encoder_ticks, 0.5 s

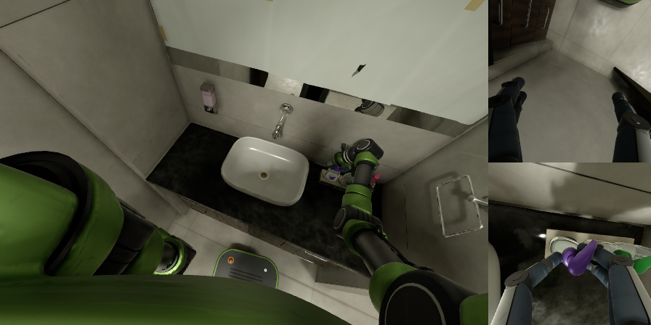R joints 15 30 61 30 -91 67, 671 -343 141, 22 -19 -96, 4 -98 21, 22, tips 0 -19 145, 12 20 146, -12 20 146. L joints 73 -3 103 -35 -106 -66, 134 593 122, 7 19 -98, -98 -19 -10, 126, tips 0 75 145, 12 -74 147, -12 -74 146. Torso joints 814. Base. Camera 100 17 955, 51 13 -85, 24 -97 0
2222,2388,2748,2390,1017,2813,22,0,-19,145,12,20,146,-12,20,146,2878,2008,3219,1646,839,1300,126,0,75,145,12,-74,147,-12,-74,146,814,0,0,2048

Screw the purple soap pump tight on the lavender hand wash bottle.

2161,2367,2779,2186,1316,3542,7,0,-12,143,12,14,145,-12,15,145,2878,2008,3219,1646,839,1301,126,0,75,145,12,-74,147,-12,-75,146,814,0,0,2048
